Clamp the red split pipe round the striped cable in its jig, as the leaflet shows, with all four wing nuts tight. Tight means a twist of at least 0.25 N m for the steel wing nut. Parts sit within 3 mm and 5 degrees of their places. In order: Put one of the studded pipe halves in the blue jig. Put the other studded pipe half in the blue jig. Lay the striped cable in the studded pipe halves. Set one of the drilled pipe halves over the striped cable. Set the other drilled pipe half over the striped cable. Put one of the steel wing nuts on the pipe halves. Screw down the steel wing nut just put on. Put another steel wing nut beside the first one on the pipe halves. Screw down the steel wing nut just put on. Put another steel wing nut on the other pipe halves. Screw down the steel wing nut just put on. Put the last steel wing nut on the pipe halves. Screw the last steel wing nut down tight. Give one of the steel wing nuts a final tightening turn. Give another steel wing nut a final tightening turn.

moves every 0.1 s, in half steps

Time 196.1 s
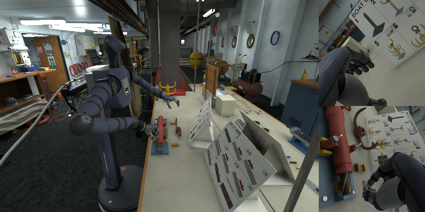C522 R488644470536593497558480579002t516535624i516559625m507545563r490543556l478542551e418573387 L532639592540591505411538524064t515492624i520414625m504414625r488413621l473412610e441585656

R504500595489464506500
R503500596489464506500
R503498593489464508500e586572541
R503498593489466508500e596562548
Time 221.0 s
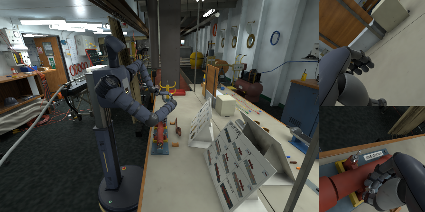C522 R505657551500600500443500582009t515533625i522555626m504559626r488558622l472559609e483609465 L520637633535591521409539486064t515492624i520414625m504414625r488413621l473412610e446542660

Rt500506500i499494500m500500499r500495500l500495500
Rt500506499m500501499r500495500l500495500
R500502497t500505500i500498499r500495500l500496500
Rt500502499i500496498m500499500r500495500l500495500
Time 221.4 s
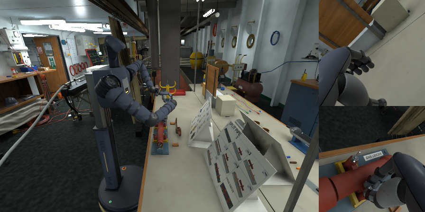C522 R505657551500600500442500582004t515537625i521553626m504559625r488553623l472554609e483609465 L520637634535591521409539486064t515492624i520414625m504414625r488413621l473412610e446542660

Rt501512496i499490496m500496499r500497499
Rt503522491i498484494m500493498r500495498
Rt504529486i498481492m500492497r501493497
Rm500494497r501494497
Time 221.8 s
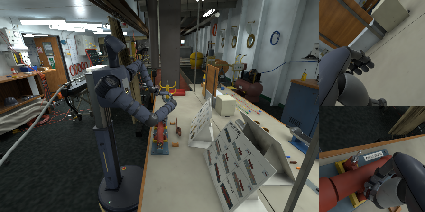C522 R505657551500600500442500582000t515539624i520552626m504556625r487552622l472551609e483609465 L520637634535591521409539486064t515492624i520414625m504414625r488413621l473412610e446542660

Ri499481491m500494497r501494497
Rl500499500
Rt503528487
hold
R501500499499502501500
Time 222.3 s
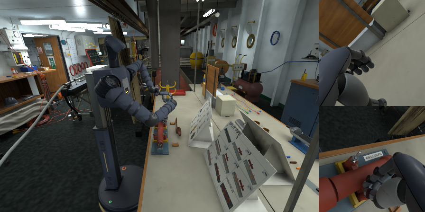C522 R505657551500600500442500582000t515539624i523552626m504556624r487552622l472550609e483609465 L520637634535591521409539486064t515492624i520414625m504414625r488413621l473412610e446542660

R500500500499524501500
R499502501500552500500
R500502503500568500500
R500502503500572500500
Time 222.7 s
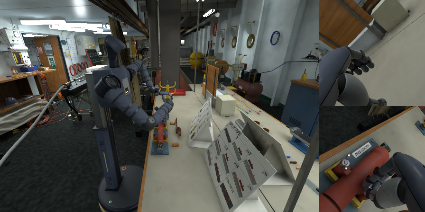C522 R504657552500600500478500597000t515539624i523552626m504556624r487552622l472550609e479612459 L520637634535591521409539486064t515492624i520414625m504414625r488413621l473412610e446542660

R500502503499572499500
R500502503499572499500i496481491m501496499r502494497
R500502503500572500500
R501502501500570500500
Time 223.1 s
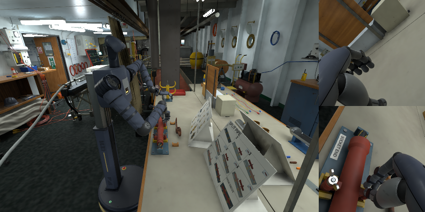C522 R505657553500600500530500595000t515539624i521552626m504556624r488553622l472550609e471619456 L520637634535591521409539486064t515492624i520414625m504414625r488413621l473412610e446542660

R503502503500570500500
R503502503500572500500
R501502501499560501500
R503502500499544501500t505529486i498483492r501491496
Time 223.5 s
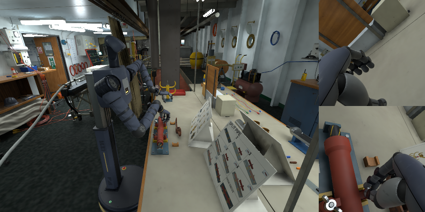C522 R505657554500600500569500572000t514538624i521550625m504557624r488555623l472550609e462626462 L520637634535591521409539486064t515492624i520414625m504414625r488413621l473412610e446542660

R501502499500538500500
R501502499500536500500
R501502499499536501500
R503502497499536501500i498485493r501489494e487506527
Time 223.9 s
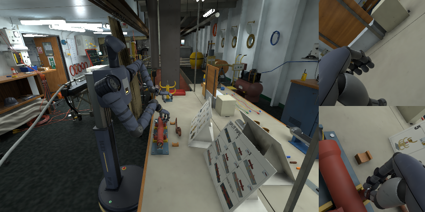C522 R506657555501600500585499553001t513537624i522549625m505557625r488557623l472550609e457629468 L520637634535591521409539486064t515492624i520414625m504414625r488413621l473412610e446542660

R503502497499536501500
R503502497499534501500t508530486i499487494e494502525
R501502496501524501500t509531486i500489495r501488494
R503502494501512501500
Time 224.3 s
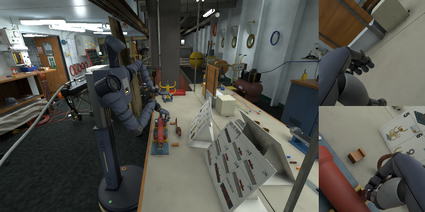C522 R506657555501600500593499536001t511536624i517548624m504558625r487559623l472550609e456630472 L520637634535591521409539486064t515492624i520414625m504414625r488413621l473412610e446542660

R500502494499506501500t511532486i503490496
R500502494
hold
R499500499500500500500
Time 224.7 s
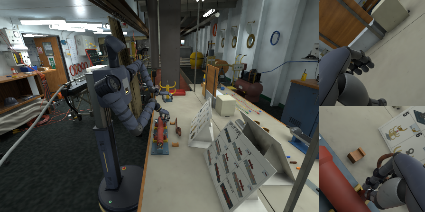C522 R506657555501600500593499536000t512537624i523546624m505558625r487559623l472550609e456630473 L520637634535591521409539486064t515492624i520414625m504414625r488413621l473412610e446542660

hold
R501500499
Rt512531485m500493497r502487494
R500500500500500500500
hold
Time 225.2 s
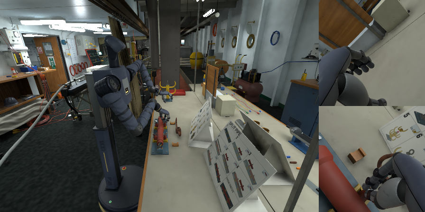C522 R506657555501600500593499538000t512537624i523546624m505558625r488559623l472550609e456630472 L520637634535591521409539486064t515492624i520414625m504414625r488413621l473412610e446542660

hold
hold
Rt513532485r501488494
R501500499500500500500t508518494i498495498m500496499r501494497
R501502496499496501500t501502500i500499500m500499500r500499500
